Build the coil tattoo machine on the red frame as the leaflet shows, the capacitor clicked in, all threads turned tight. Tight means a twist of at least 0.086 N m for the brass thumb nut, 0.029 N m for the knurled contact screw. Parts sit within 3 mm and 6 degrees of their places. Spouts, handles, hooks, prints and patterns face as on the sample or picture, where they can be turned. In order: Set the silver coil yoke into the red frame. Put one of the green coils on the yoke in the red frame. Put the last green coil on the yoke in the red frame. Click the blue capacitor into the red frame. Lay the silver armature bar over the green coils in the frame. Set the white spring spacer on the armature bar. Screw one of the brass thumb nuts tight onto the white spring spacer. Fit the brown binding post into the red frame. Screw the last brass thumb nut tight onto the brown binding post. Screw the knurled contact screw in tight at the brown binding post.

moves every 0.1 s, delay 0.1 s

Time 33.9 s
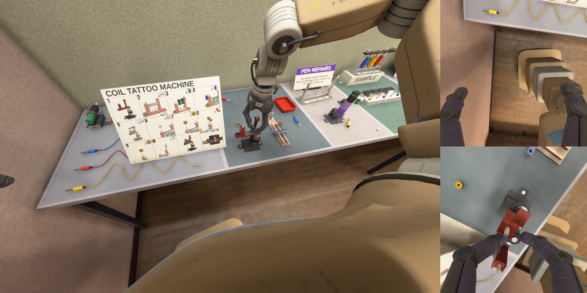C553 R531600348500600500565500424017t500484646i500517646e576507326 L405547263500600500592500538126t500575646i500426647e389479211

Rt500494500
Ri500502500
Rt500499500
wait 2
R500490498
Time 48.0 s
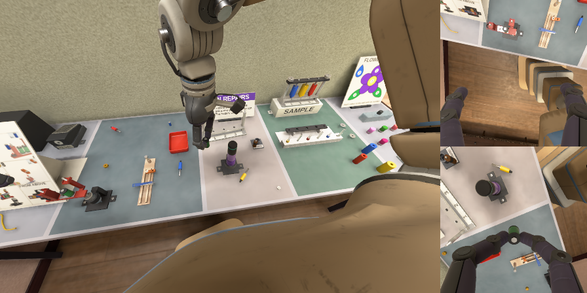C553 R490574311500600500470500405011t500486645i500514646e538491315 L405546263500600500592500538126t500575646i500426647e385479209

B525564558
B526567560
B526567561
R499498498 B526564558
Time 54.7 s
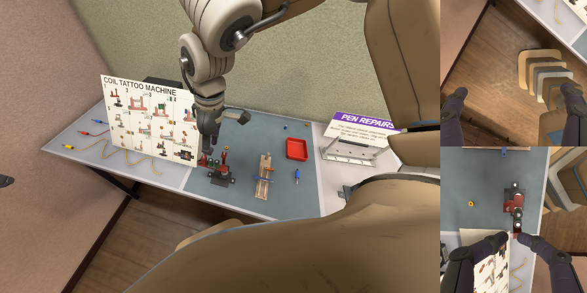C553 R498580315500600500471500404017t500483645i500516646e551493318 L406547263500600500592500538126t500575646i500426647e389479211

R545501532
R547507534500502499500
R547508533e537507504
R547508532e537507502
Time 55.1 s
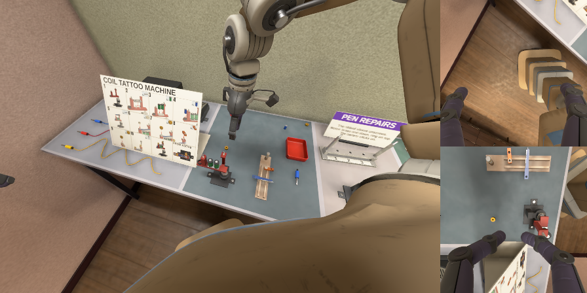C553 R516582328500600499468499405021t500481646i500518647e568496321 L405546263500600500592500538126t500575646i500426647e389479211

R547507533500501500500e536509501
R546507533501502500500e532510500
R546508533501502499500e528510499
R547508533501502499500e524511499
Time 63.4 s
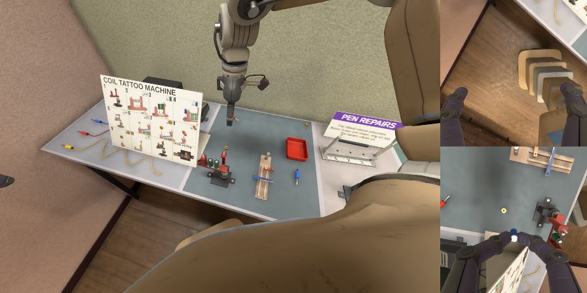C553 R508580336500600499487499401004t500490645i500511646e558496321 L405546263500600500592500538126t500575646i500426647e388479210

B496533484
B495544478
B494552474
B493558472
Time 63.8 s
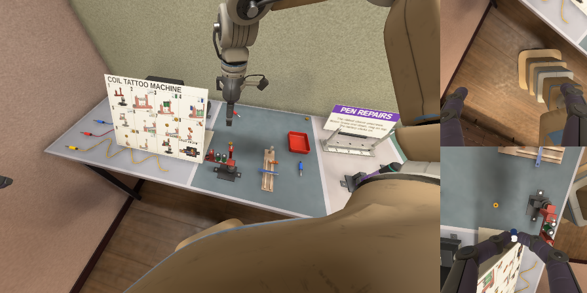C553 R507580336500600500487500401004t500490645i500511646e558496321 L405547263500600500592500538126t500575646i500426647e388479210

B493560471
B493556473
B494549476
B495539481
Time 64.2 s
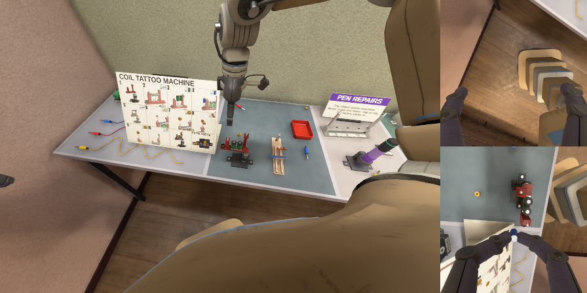C553 R508580337500600500487500401004t500490645i500511646e560496322 L406547263500600500592500538126t500575646i500426647e390479211

R504499501500500500500 B497528486
B498514493
R503499500
hold
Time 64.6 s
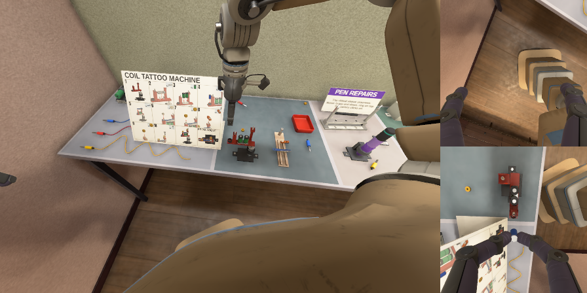C553 R509580337500600500487500401004t500490645i500511646e560496321 L406547264500600500592500538126t500575646i500426647e390478212

hold
hold
R499492498
R500489498e498492494
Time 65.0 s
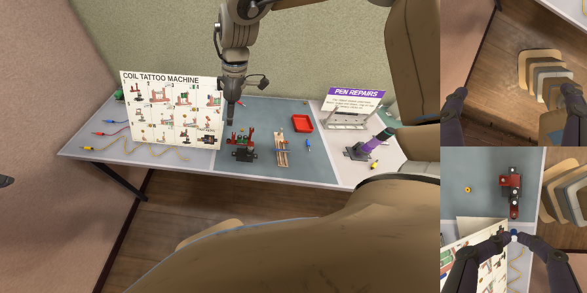C553 R508579337500600500487500401004t500490645i500511646e559496321 L405547263500600500592500538126t500575646i500426647e389479211

R500506498t500527484i500459471
R500529498500499500500
R501542499
R501541500
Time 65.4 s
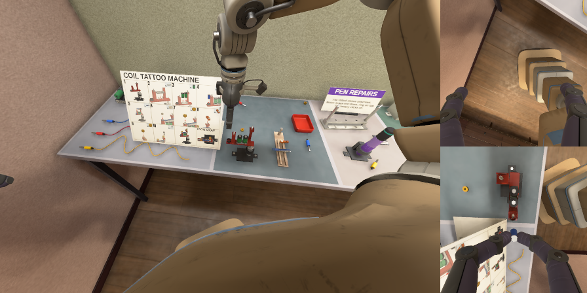C553 R508588336501600500488500401004t500490645i500511646e557500323 L405546263500600500592500538126t500575646i500426647e389479211

R501532499
R501521499
R501510499
R501503499
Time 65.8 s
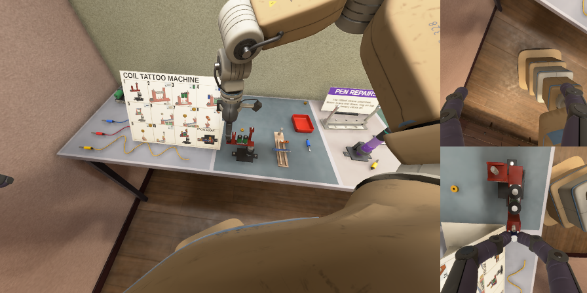C553 R507598336500600500488500401004t500490645i500511646e556506326 L405546263500600500592500538126t500575646i500426647e389479210

hold
hold
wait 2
R502498500
R503499500
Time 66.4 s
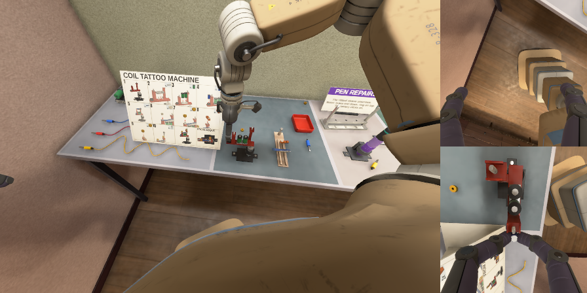C553 R508598336500600500488500401004t500490645i500511646e557506326 L405546263500600500592500538126t500575646i500426647e389479211

hold
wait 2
R501500499
R501502499
R501503499501501500500
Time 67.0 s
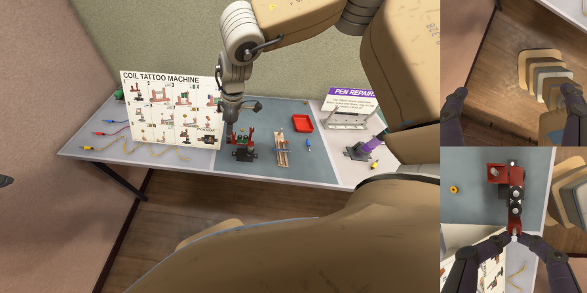C553 R508598337500600500488500401004t500490645i500511646e557506326 L405546263500600500592500538126t500575646i500426647e389479211

R501503499
hold
hold
R501500499
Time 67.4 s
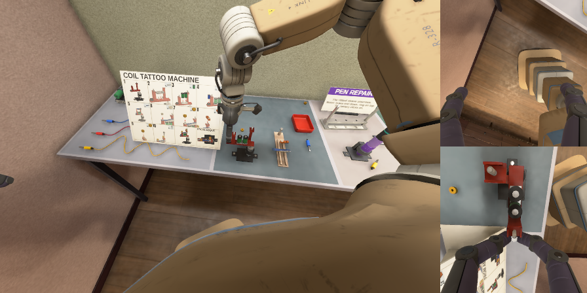C553 R508600337500600501487501401004t500490645i500511646e557507326 L405546263500600500592500538126t500575646i500426647e389479211

R501502499
R501503499
R501504499
R501506499
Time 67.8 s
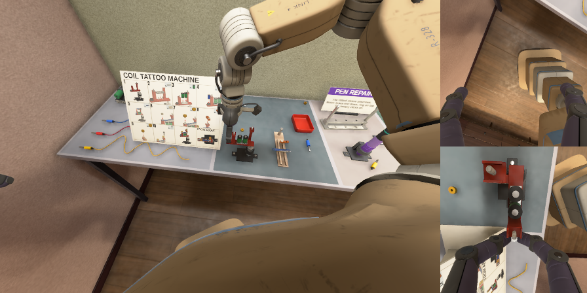C553 R508601337500600501487501401004t500490645i500511646e557508327 L405546263500600500592500538126t500575646i500426647e389479211

R501508499
R501509499
R502511500
R502512500
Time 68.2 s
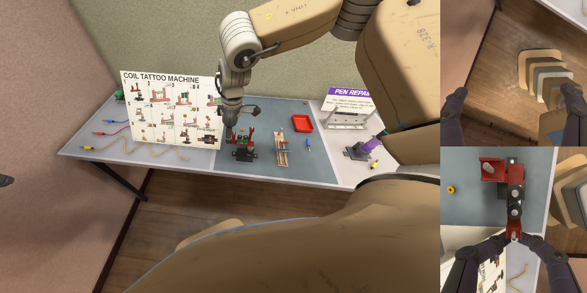C553 R508602337500600501487501401004t500491644i500511645e556509327 L405546263500600500592500538126t500575646i500426647e389479211

R502513500
hold
R502510499
hold
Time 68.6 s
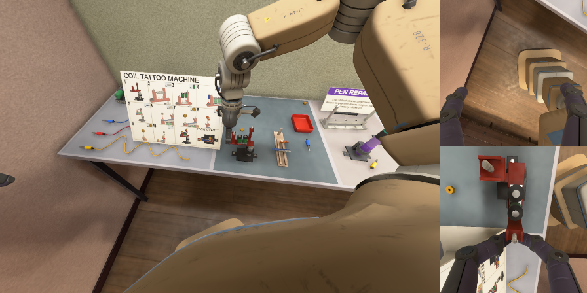C553 R508603338500600501487501401004t500491644i500511645e556509328 L405546264500600500592500538126t500575646i500426647e389479212

hold
R501506499
R501503499
R501500499e499497499
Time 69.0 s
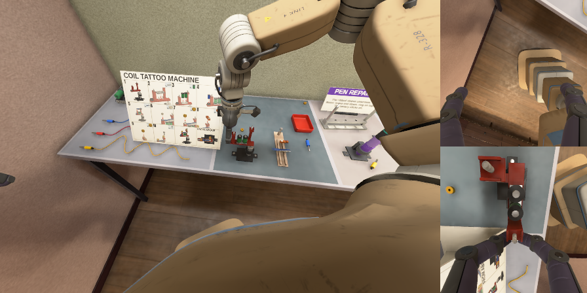C553 R508602337500600500487500401004t500491644i500511645e556509328 L405546264500600500592500538126t500575646i500426647e389479212

R501498499 L502498499
R501497499
R501497499t500527483i500460472
hold
R501497499
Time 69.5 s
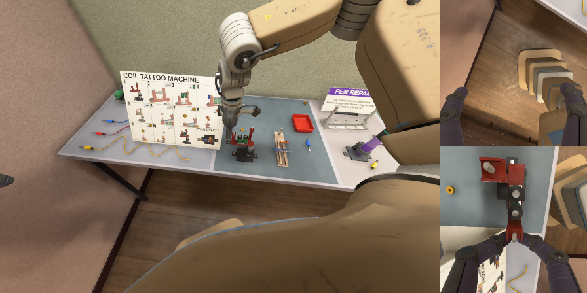C553 R508602337500600500487500401004t500490645i500511645e556508327 L406546263500600500592500538126t500575646i500426647e389479211

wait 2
Rt500515493i500477489
Rt500499500i500499500
Rt500498500i500502500
Rt500496500i500503500
Rt500495500i500505500
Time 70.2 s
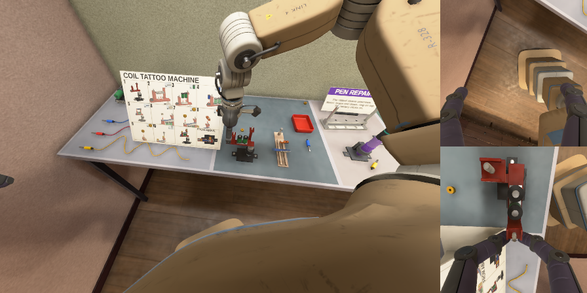C553 R508602337500600501487501401009t500487645i500513646e556508327 L406546263500600500592500538126t500575646i500426647e389479211

Rt500494500i500505500
hold
hold
Rt500499501
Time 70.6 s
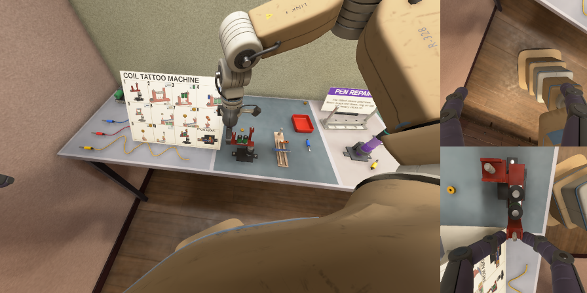C553 R508602337500600501487501401021t500481645i500519646e556508327 L406546263500600500592500538126t500575646i500426647e389479211

hold
hold
R501490499
R501479499
R501465499
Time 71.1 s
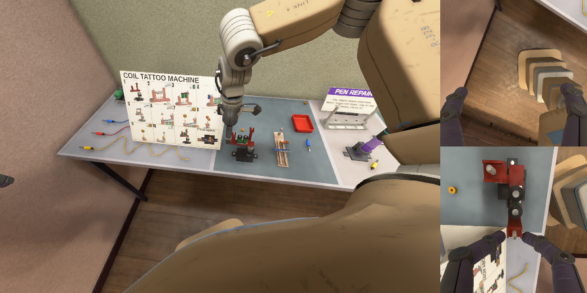C553 R508598337500600501487501401022t500480646i500519646e557505326 L406546263500600500592500538126t500575646i500426647e389479211

R503456499
R516455500
R531465500
R545481501e540489492
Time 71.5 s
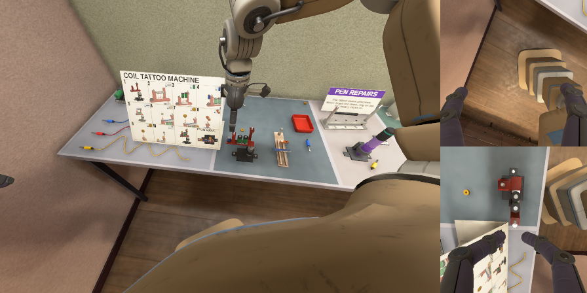C553 R514582337500600501487501401022t500480646i500519646e565497322 L406546263500600500592500538126t500575646i500426647e389479211

R553495501e546498494
R557503501e549505494
R557504501e548508492
R556504502e546510490
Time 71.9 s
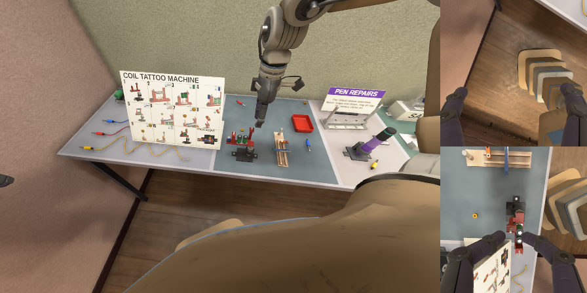C553 R536581338499600501487501401022t500480646i500519646e585497318 L406546263500600500592500538126t500575646i500426647e389479211

R555504501e544512488
R556505501e543515485
R553508501e539517485
R543521501500499499500e529522491
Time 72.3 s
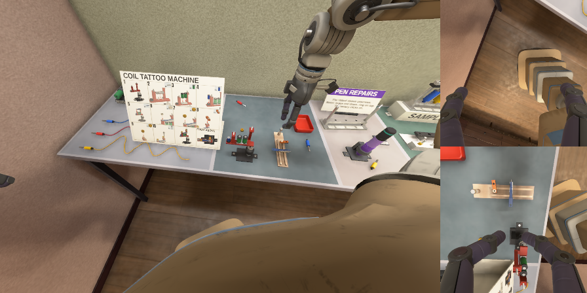C553 R558584339499600500487500401022t500480646i500519646e604504312 L405546263500600500592500538126t500575646i500426647e388479211

R530535501e519524498
R515543500500500499500e508523505
R505544500e500519509
R500544499e497520511
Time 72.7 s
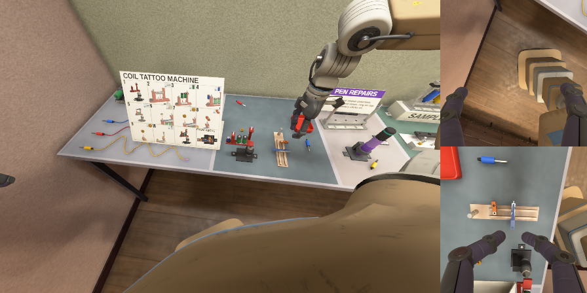C553 R566601339500600500488500401022t500480646i500519646e609514313 L405547263500600500592500538126t500575646i500426647e388479211

R499542499e497524511
R499534499e498525509
R500523498e500519505
R500510498e500509502
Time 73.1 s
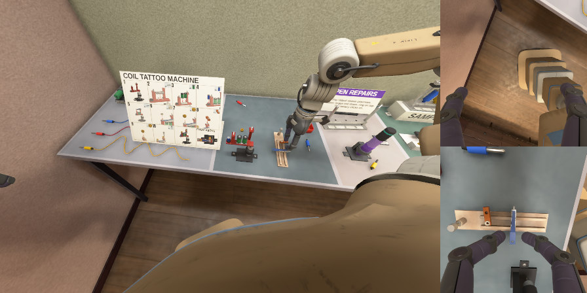C553 R566616339500600500488500401022t500480646i500519646e608522316 L405546263500600500592500538126t500575646i500426647e388479211

R500503498e500504501
hold
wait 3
R499498499
hold
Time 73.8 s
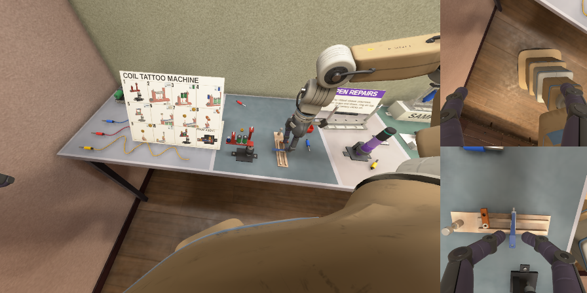C553 R566617339500600500488500401022t500480646i500519646e608523316 L405546263500600500592500538126t500575646i500426647e389479211

R499498499
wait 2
R499504499
R499510499
R500516499e498513504
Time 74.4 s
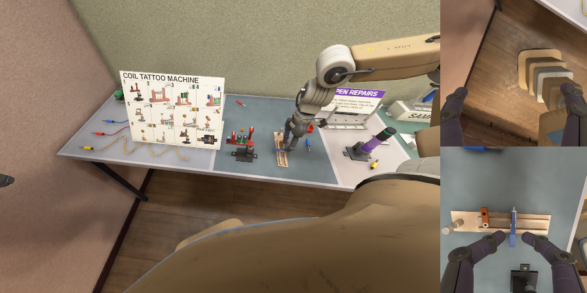C553 R566618339500600500488500401022t500480646i500519646e607524317 L405546263500600500592500538126t500575646i500426647e389479211

R500518500e498518504
R500517499e500515503
R500512499e499511502
R500506499
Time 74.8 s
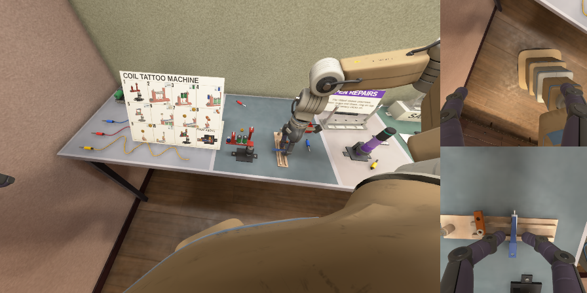C553 R566626339500600500488500401022t500480646i500519646e607530318 L405547263500600500592500538126t500575646i500426647e388479211

R500501499
hold
hold
Rt500506500i500495500
hold
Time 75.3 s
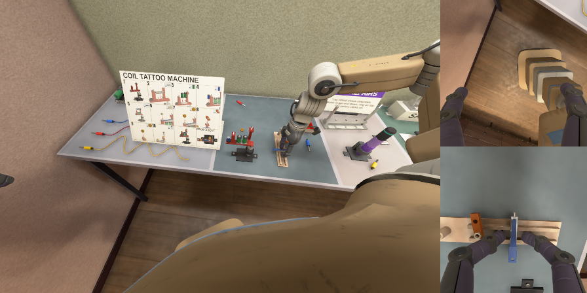C553 R566627339500600500488500401021t500481646i500519646e607530318 L405546263500600500592500538126t500575646i500426647e389479211

Rt500506500
Rt500506500i500495500
Rt500506500i500495500
Rt500506499i500495500
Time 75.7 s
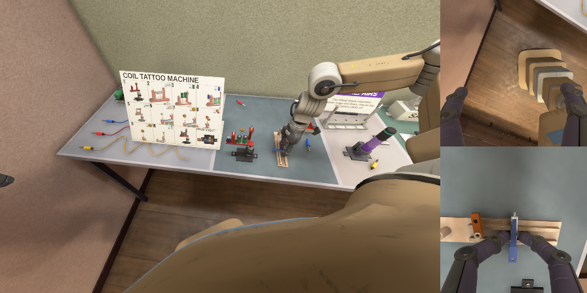C553 R566626339500600500488500401008t500488647i500513647e607530318 L405546263500600500592500538126t500575646i500426647e389479211

Rt500506497i500492497
Rt500517491i500475487
Rt500522487i500467480
Rt500516492i500476487
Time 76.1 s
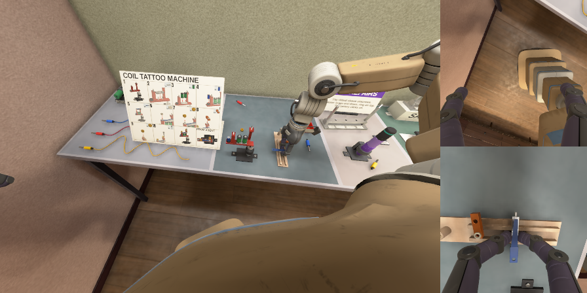C553 R566627339500600500488500401003t500491646i500511646e607530318 L405546263500600500592500538126t500575646i500426647e389479211

Rt500513494i500479490
Ri500479489
hold
hold
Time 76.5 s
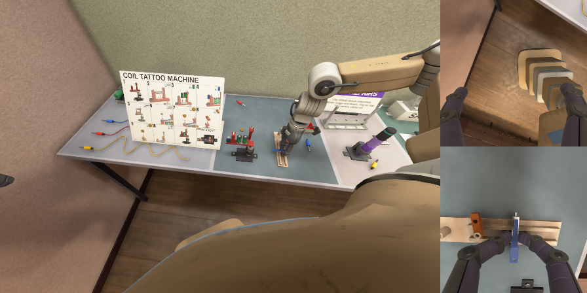C553 R566627339500600500488500401003t500491646i500511646e607530318 L405546263500600500592500538126t500575646i500426647e389479211

R500490499
R500480499
R499466499
R499455498
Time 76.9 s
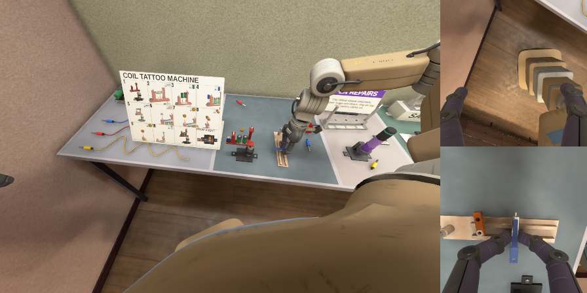C553 R566622339500600500487500401003t500491646i500511646e609528316 L405546263500600500592500538126t500575646i500426647e389479211

R499448498t500515493i500477488e501474494
R499446498t500518491i500473485e500468493
R493445499t500521488i500469481e492461495
R484450497t500523486i500465478e484458497
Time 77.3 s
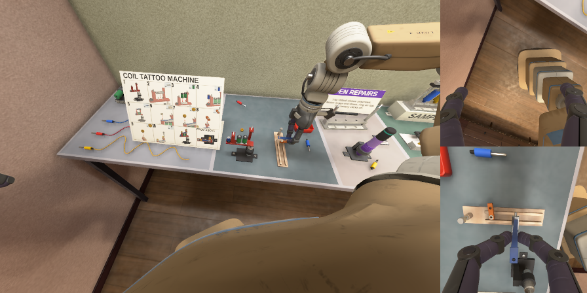C553 R565601339499600501488501401003t500491646i500511646e609516313 L405546263500600500592500538126t500575646i500426647e388479211

R470458496t500526484i500462474e472457502
R458468495t500528482i500459470e464465508
R451476494e459474512
R449480494e458480512
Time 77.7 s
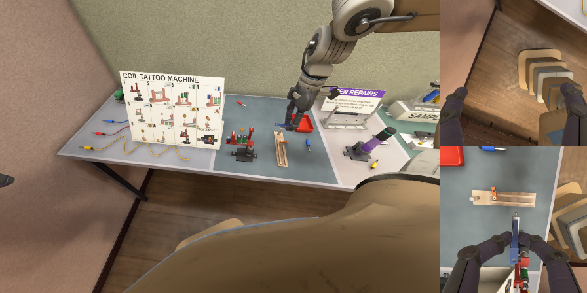C553 R552586338500600501488501401002t500492645i500511646e596501315 L405546263500600500592500538126t500575646i500426647e389479211

R449482494e457483510
R449482494e456484507
R450488494t500524485i500462474
R454497494t500520489i500468480
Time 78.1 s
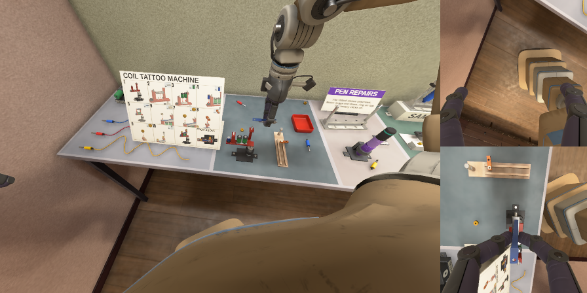C553 R531579336501600500488501401002t500492645i500511646e578495318 L406546263500600500592500538126t500575646i500426647e389479211

R469516496t500515493i500474486
R487531498t500513494i500477488
R498532499
R502523499500499501500t500517491i500473485
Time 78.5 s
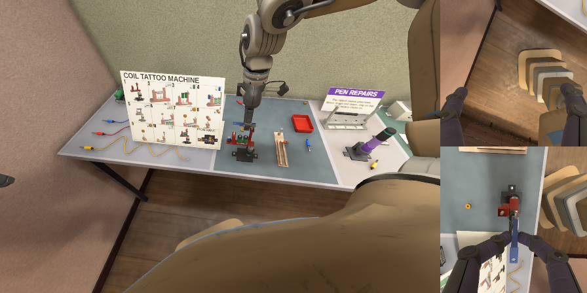C553 R520587335501600500488500401003t500491646i500511646e570500323 L406547263500600500592500538126t500575646i500426647e389479211

R502511499t500520489i500469481
Rt500515492i500476487
Rt500513494i500479489
hold
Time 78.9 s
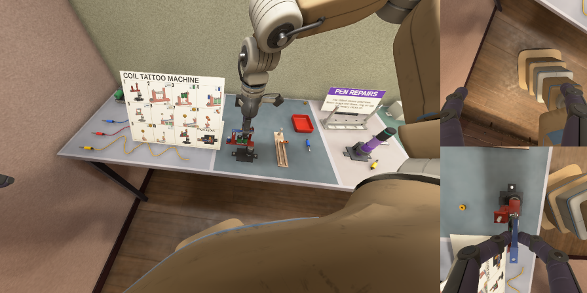C553 R520591335500600500488500401003t500491646i500511646e570502324 L406546263500600500592500538126t500575646i500426647e389479211

hold
hold
R501499499
R502499499
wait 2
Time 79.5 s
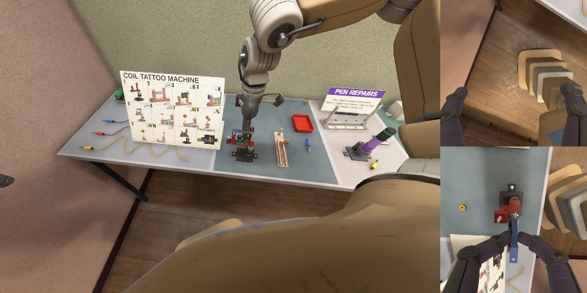C553 R521592335500600500488500401003t500491646i500511646e571502324 L406546263500600500592500538126t500575646i500426647e389479211

hold
R500501500
R500502500500501500500
R501503500
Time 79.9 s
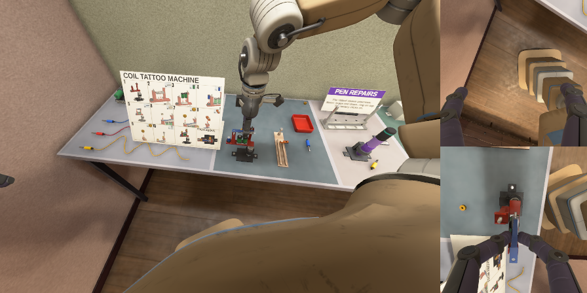C553 R521592335500600500488500401003t500491646i500511646e570502324 L406546263500600500592500538126t500575646i500426647e389479211

R501503499
R501502499
R501501499
R500500499
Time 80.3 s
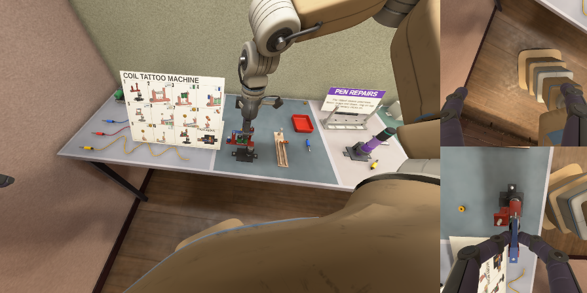C553 R521594335500600500488500401003t500491646i500511646e570503325 L406546263500600500592500538126t500575646i500426647e389479211

R500500499
R500500498
R501501498
hold
